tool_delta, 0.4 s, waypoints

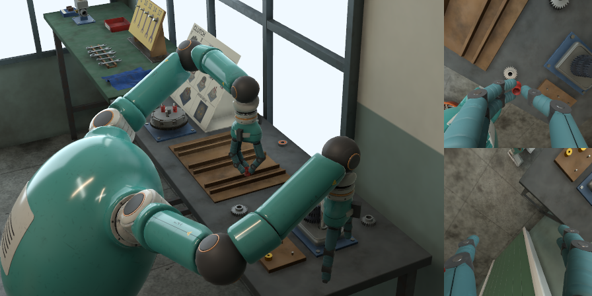R 203 845 1061, 0 100 1, 37 -1 93, 126, tips 0 -75 146, 12 74 147, -12 74 147. L 38 917 1538, 1 100 -1, 84 -1 -54, 6, tips 0 12 145, 12 -10 146, -12 -11 147. Base. Camera 1070, -2 49 87, 100 4 0

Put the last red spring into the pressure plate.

R500500500 L575371499501500478494t500496499i500503499m500505498 B500500500
